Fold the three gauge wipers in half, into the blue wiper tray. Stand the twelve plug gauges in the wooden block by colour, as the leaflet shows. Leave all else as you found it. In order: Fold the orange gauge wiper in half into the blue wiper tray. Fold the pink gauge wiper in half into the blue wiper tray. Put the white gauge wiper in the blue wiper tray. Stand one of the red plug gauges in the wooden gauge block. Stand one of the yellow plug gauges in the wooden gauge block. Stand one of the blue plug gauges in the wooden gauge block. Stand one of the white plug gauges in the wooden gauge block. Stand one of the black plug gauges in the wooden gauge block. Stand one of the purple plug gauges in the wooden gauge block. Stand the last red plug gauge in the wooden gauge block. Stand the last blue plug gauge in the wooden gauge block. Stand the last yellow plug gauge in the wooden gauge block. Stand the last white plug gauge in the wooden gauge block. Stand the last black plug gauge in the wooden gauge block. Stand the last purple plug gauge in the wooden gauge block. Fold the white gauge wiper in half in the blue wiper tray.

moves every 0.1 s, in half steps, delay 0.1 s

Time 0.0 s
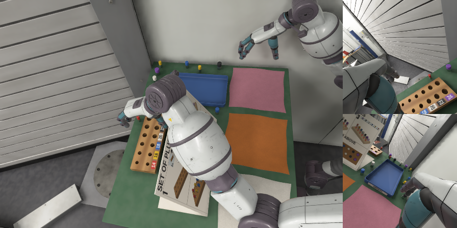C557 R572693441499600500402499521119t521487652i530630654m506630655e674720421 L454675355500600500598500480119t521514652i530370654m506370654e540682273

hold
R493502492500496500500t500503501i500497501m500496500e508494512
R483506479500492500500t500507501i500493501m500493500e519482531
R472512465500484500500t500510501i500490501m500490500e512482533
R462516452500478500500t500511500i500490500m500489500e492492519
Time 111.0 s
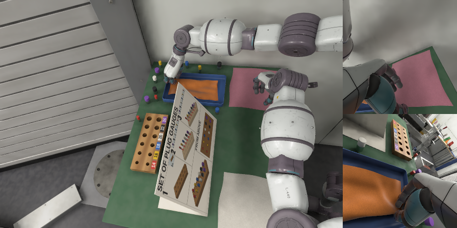C557 R475728451497596528429518432007t521544653i530572654m506572655e590644410 L572711400493600499518500402043t521474653i530410654m506410654e555667263

R502500501
R502488501500502500500 L497500500503500500500
R503470500500504500500 L500500500
R505446494497506500500 L504502498506498499500
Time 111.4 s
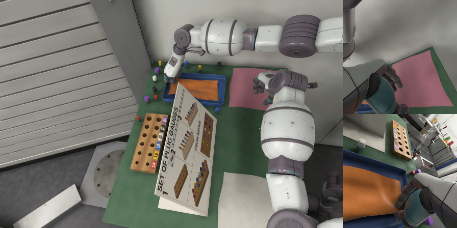C557 R476726451497596528428518433008t521544653i530572655m505574655e594648412 L571711400493600500517501402043t521474653i530410654m506410654e555668262

R517434482493506499500m500499499e546540532 L508502499508498499500
R538446469489506501500e564558535 L515506497
R556468458487504500500e578574531 L520510498503498500500
R570490451486502499500 L521512499
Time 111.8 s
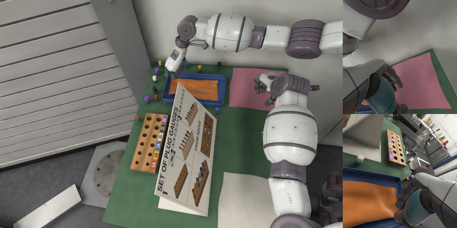C557 R481715446498597524426514435008t521544653i530572655m505573654e602656418 L574712400494600504518505402043t521474653i530410654m506410654e557669260

R577502451488500498500 L521514499
R577504451488500498500 L521510499
R577502451488500498500 L521510499
R580504451491500498500 L523512500500498500500
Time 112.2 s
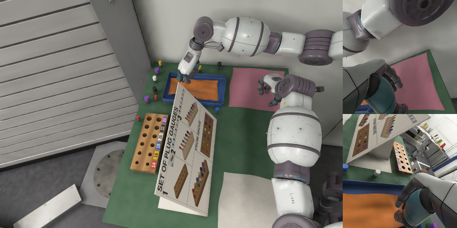C557 R498714434498599516425509434008t521544653i530572655m505573654e623675422 L579715400494600504519505402043t521474653i530410654m506410654e559673260

R580506451491500498500 L521512499
R580506454491500498500 L521512499
R580508454491500495500 L520512501
R580508454492500497500 L522514502
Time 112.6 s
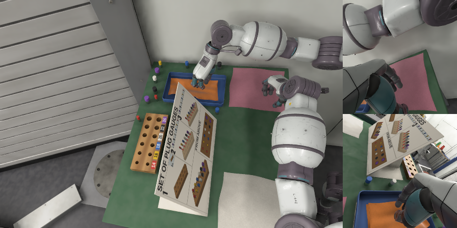C557 R513715426498599512425507434008t521544653i530572655m505573654e636683423 L582717399494600504520505402043t521474653i530410654m506410654e561675260

R580508454491500498500 L522514502
R584510459 L523518500
R586512466494500498500e577530497 L523520500
R585522470497498498500e578528495 L524526502
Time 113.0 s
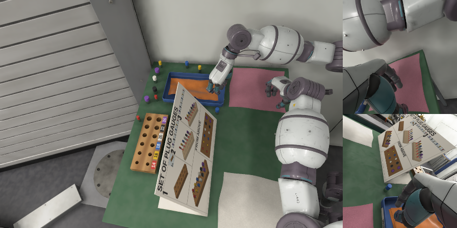C557 R530716417498600509425504434008t521544653i530572655m505573654e652690424 L587720400494600504520505402043t521474653i530410654m506410654e563678261

R583532476497496498500e578524498 L524530502
R569544481498492499500e568518498 L520530503
R551546487498492499500 L515528504
R531542494498492499500 L509522505
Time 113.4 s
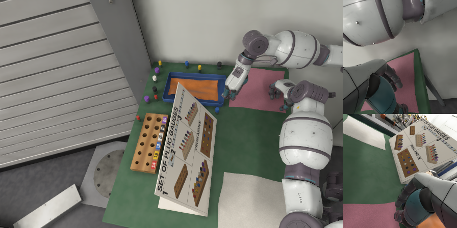C557 R545723412498600507428504431008t521544653i530572655m505573654e668696423 L592726400494600504520505402043t521474653i530410654m506410654e567681262

R515536497 L506518502
R506520499 L502508501
R503506500501498498500 L500504500
R500500500
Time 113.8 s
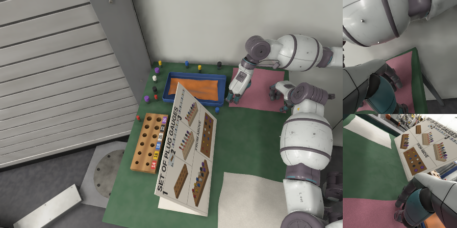C557 R548729411499600507430504429008t521544653i530572655m505573654e673697423 L592729401494600504520505402043t521474653i530410654m506410654e568683262

hold
hold
Re495514478
Re490526458
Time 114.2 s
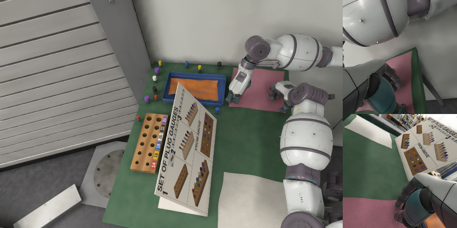C557 R548729411499600507430505428008t521544653i530572655m505573654e673696423 L592729401494600504520505402043t521474653i530410654m506410654e568683262

Re487530452
R500500500500500500500e489522463
hold
R500500500
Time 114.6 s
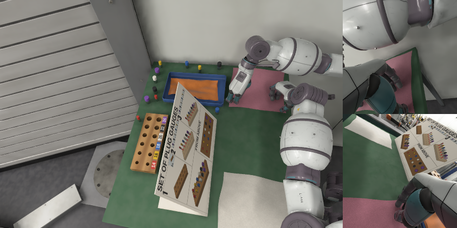C557 R548729411499600507430504428008t521544653i530572655m505573654e671702415 L592729401494600504520505402043t521474653i530410654m506410654e568683262

hold
hold
hold
hold
L502500501e518518497
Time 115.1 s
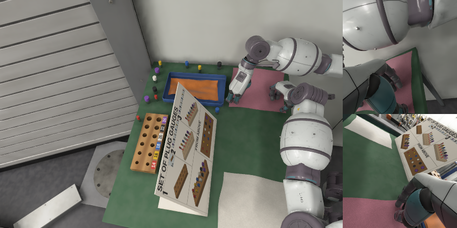C557 R548729411499600507430504428008t521544653i530572655m505573654e671702414 L592729401494600504520505402043t521474653i530410654m506410654e568683262

Le536534493
L503500500e545542492
Le529528495
hold
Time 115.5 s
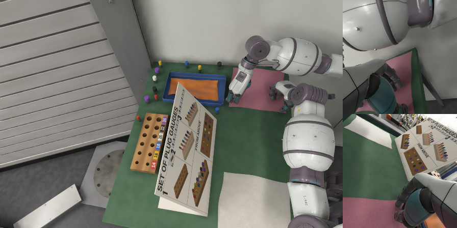C557 R548729411499600507430504428008t521544653i530572655m505573654e671702414 L593729401494600504520505402043t521474653i530410654m506410654e574688262

hold
hold
hold
hold
hold
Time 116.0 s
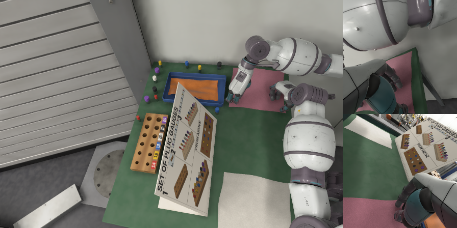C557 R548729411499600507430504428008t521544653i530572655m505573654e670702414 L593729401494600504520505402043t521474653i530410654m506410654e576690261

R500502500 L500502500
L499504502
L500506500
L500504500
R500502500 L500504500
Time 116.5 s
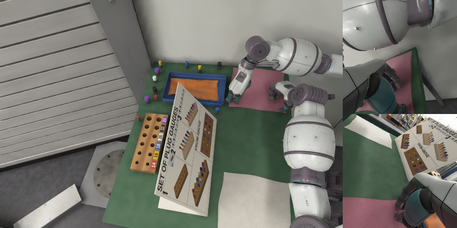C557 R548729411499600507430504428008t521544653i530572655m505573654e671702414 L593729401494600504520505402043t521474653i530410654m506410654e576690261

L500504500
L500506500
L498506499
R500502500
hold
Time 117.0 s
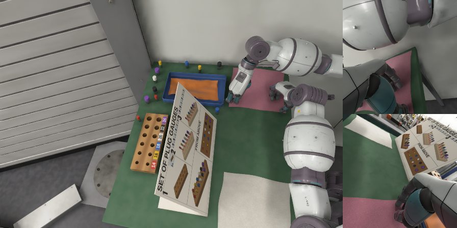C557 R548729411499600507430504428008t521544653i530572655m505573654e671702414 L593730401494600504520505402043t521474653i530410654m506410654e576690261

Lt500501501
R499500502
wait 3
Ri500500499 L500504500
R500502500
Lt500502500
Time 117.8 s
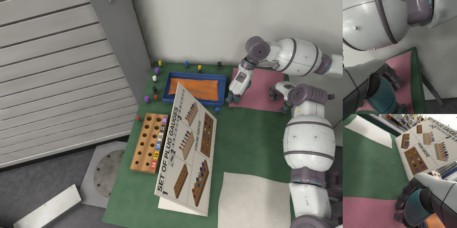C557 R548730411499600507430504428008t521544653i530572654m505573654e671702414 L593730401494600503520505402043t521474653i530410654m506410654e576690262

R500502497 L497504498
R498500493 L496504492
R497502488i500500501 L496504486
R495502483 L497504482
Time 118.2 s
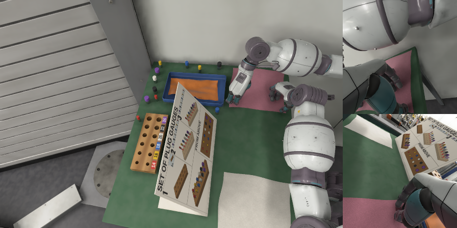C557 R548730411499600507430504428007t521544653i530572654m505573654e671702414 L592730400494600504520505402042t522473653i530410654m506410654e576690261

R496502479 L495504478
R496502476 L494504475t499505501
R496504476 L493506474
R494504475i500503501 L494506472
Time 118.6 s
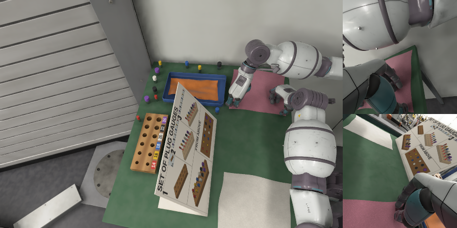C557 R548730406499600507430504428006t521544653i530570654m505573654e670703412 L591730396493600504520505402041t522472653i530410654m506410654e576690257

R494504475 L496506473t498506500
R496502473i501506501 L494506472t498507500
R494502475i501507502 L493506474t498508501
R495504478 L493506477t498508501
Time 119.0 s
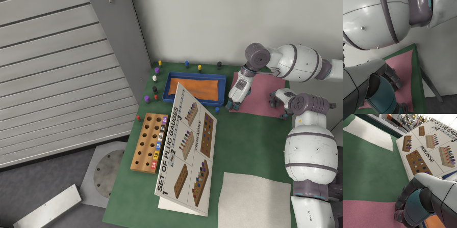C557 R547730401499600507430504428006t521544653i530570654m505573654e669704410 L590730391494600504520505402041t522472653i530410654m506410654e575690251

R497504482i500506502 L495506481t497509501
R498504486i500507502 L497506485
R497504490 L497506488
Lt498509501
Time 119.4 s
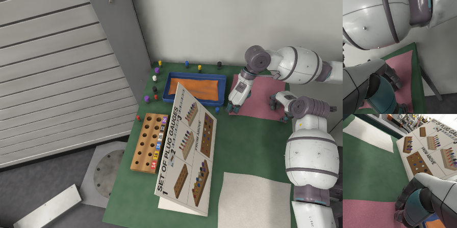C557 R546730398499600507430504429006t521544653i530570654m505573654e669704409 L590730388494600504520505402042t521473653i530410654m506410654e575690248

Ri501508502
Ri501509502
hold
R500496500 L498498499
R500484503i500509503 L499486502
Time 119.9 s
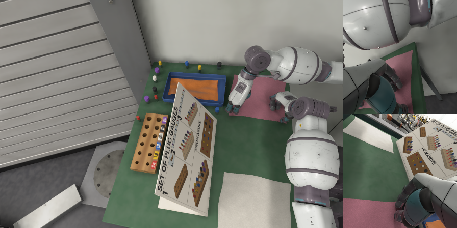C557 R546730398499600507430504428008t521544653i530574655m505573654e669704409 L590730388494600504520505402046t520477654i530410654m506410654e575689248

R499480504 L499482504
Ri500499500 L500486503t501496500
R502498501i500494498 Lt502494499
Ri500493498 Lt502494499
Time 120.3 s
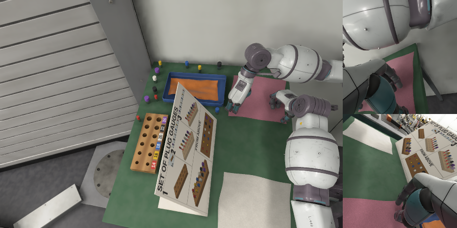C557 R546728399499600507430504428010t521544653i530577656m505573654e668704410 L590727388493600504520505402047t520478654i530410654m506410654e574689248

hold
R501498506t500495500i500502499m501504500 L501498506
R502496517t500492500i500507500m501507500 L505496517
R504492534497502500500t500489500i500510500m500510500 L508494529499502502500
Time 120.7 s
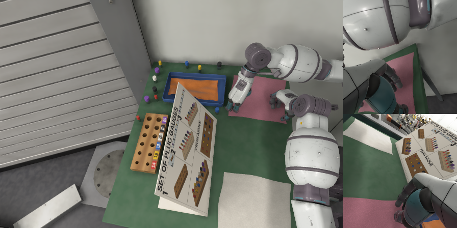C557 R546727399499600507430504428012t521542653i530574654m506575654e668704410 L590727389493600504520505402044t521475653i530410654m506410654e574689249

R507492549t500489500i500511500m500511500 L512494540499504502500
R508496557496502502500t500489500i500511500m500511500 L514496550499504502500
R507502565498502503500e512492517 L515500555497504500500
R507508562496502505500e513494513 L515506555496504499500
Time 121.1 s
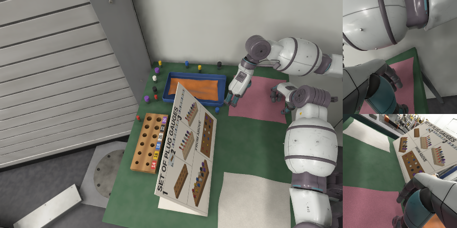C557 R547726409498600505429502429039t521529653i530588654m506588654e669702414 L592726398493600503518504402044t521475653i530410654m506410654e574689257

R506512556498504503500e511496512 L513510548497504498500
R506514543498502503500 L511514537500504497500
R505514532499502502500 L507514526500504497500e500496526
R502508520 L505508517
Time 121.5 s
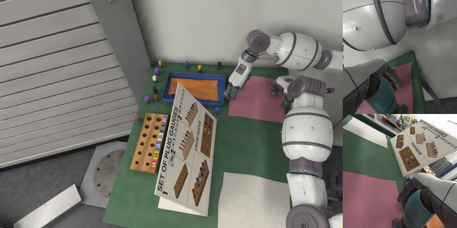C557 R548728420495600503428499430043t521526653i530590655m506590654e672701417 L595728407495600501515502401044t521475653i530410654m506410654e575689268

hold
R502504501500500500500
hold
hold
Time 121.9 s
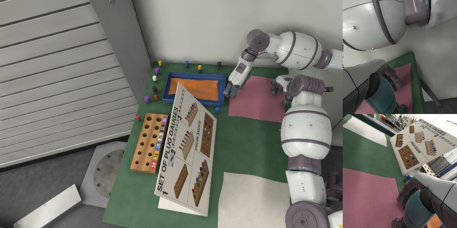C557 R549729422495600503428498431043t521526653i530590655m506590654e672700417 L595729408495600501514502401044t521475653i530410654m506410654e575688270

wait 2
R500502500 L500504500
R500504500 L500506500
L500508500
R500504500 L500508500
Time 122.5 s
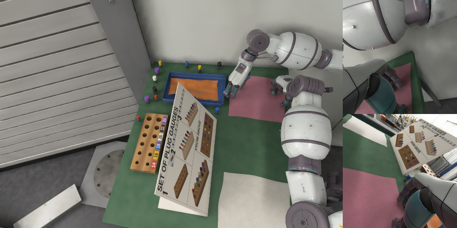C557 R549729422495600503428498431043t521526653i530590655m506590654e672700417 L595730408495600501514502401044t521475653i530410654m506410654e576689270

L500508500
R500504500 L500508500
L500508500t500498500i500501500m500501500
R500504500 Lt500494500i500504500m500502500
